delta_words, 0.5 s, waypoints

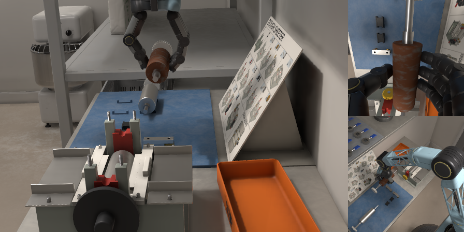R -46 281 1143, 0 100 0, 100 0 -3, 43, tips 0 -34 175, 30 32 178, 0 32 178, -30 32 178. Camera 503, -1 35 94, 100 4 0

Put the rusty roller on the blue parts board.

R right 45 down 83 away 181 tipaway 0 close 14t500528490i500484496m500484496r500484496
